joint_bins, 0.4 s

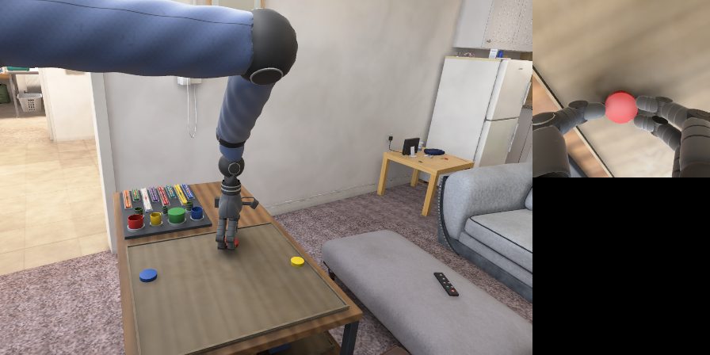R joints 92 44 -125 92 -56 0 -65, 766 -364 17, 0 0 -100, -92 -40 0, 42, tips 0 -34 158, 15 30 160, -15 30 160. Torso joints 798. Base. Camera -41 -923 616, 82 45 -35, 49 -87 5

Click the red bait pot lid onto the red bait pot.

134 130 132 137 121 128 137 45 128 130 127 128 126 128 128 126 128 128 128 128 128
